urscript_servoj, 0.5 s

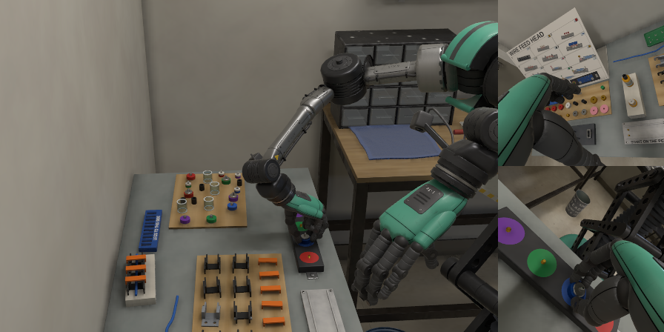R joints 77 51 -95 79 -74 101 38, 401 -300 33, -3 0 -100, -98 18 3, 15, tips 10 31 123, 25 60 125, 5 62 125, -10 43 56, -22 42 51. L joints 67 34 -32 101 42 -103 34, 564 191 321, 0 0 -100, -100 0 0, 96, tips 15 12 123, 21 -106 124, 4 -106 125, -13 -107 122, -28 -104 102. Torso joints 282. Base. Camera 1029 693 827, -39 -79 -47, -90 44 0
servoj([1.3524, 0.8969, -1.6495, 1.3845, -1.2867, 1.7593, 0.6683]) # right
rq_move(216) # right
set_thumb([0.010, 0.031, 0.123]) # right
set_index([0.025, 0.060, 0.125]) # right
set_middle([0.005, 0.062, 0.125]) # right
set_ring([-0.010, 0.043, 0.056]) # right
set_little([-0.022, 0.042, 0.051]) # right
servoj([1.1620, 0.5920, -0.5623, 1.7644, 0.7355, -1.7989, 0.5911]) # left
rq_move(0) # left
set_thumb([0.015, 0.012, 0.123]) # left
set_index([0.021, -0.106, 0.124]) # left
set_middle([0.004, -0.106, 0.125]) # left
set_ring([-0.013, -0.107, 0.122]) # left
set_little([-0.028, -0.104, 0.102]) # left
set_torso([0.282])
set_base([0.000, 0.000, 0.0000])

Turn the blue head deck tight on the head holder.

servoj([1.3491, 0.9026, -1.6457, 1.3839, -1.2780, 1.7517, 0.6807]) # right
rq_move(209) # right
set_thumb([0.011, 0.030, 0.124]) # right
set_index([0.025, 0.061, 0.125]) # right
set_middle([0.006, 0.063, 0.125]) # right
set_ring([-0.010, 0.043, 0.055]) # right
set_little([-0.021, 0.041, 0.051]) # right
servoj([1.1630, 0.5910, -0.5634, 1.7630, 0.7348, -1.7990, 0.5910]) # left
